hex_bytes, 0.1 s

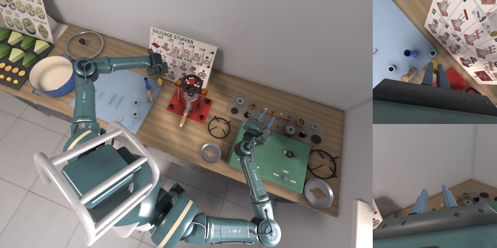R 381 749 329, 65 10 75, 76 0 -65, 35. L -148 899 655, -7 94 32, 98 0 21, 10. Base. Camera 1081, 2 93 36, 100 -2 0

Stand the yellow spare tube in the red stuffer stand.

800800800800800800AD670F85878778F7FB957FFF800800800
